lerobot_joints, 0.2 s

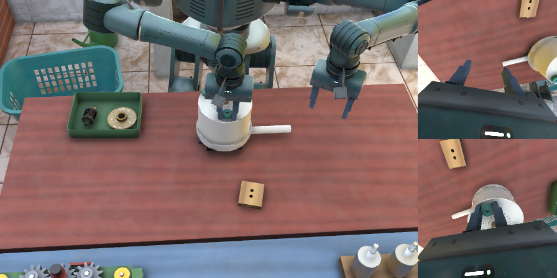R joints 107 7 -100 92 -74 82 -98, 406 44 170, 0 0 -100, 2 -100 0, 25. L joints 108 64 -92 112 -78 100 -150, 405 288 226, 0 1 -100, -33 -94 -1, 70. Torso joints 355. Base. Camera 1194 72 1053, -62 -6 -78, -11 99 1
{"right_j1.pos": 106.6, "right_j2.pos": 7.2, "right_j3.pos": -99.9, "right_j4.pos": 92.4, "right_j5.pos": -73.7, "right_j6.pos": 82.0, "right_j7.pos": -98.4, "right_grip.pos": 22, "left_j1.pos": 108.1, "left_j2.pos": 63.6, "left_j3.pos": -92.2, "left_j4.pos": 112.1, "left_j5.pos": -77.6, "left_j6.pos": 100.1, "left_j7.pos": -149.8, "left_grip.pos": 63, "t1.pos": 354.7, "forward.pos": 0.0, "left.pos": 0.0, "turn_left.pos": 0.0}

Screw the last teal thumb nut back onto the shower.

{"right_j1.pos": 108.9, "right_j2.pos": 6.8, "right_j3.pos": -102.7, "right_j4.pos": 92.4, "right_j5.pos": -71.3, "right_j6.pos": 79.4, "right_j7.pos": -69.7, "right_grip.pos": 15, "left_j1.pos": 108.0, "left_j2.pos": 63.7, "left_j3.pos": -92.3, "left_j4.pos": 112.2, "left_j5.pos": -77.7, "left_j6.pos": 100.0, "left_j7.pos": -149.8, "left_grip.pos": 63, "t1.pos": 356.0, "forward.pos": 0.0, "left.pos": 0.0, "turn_left.pos": 0.0}
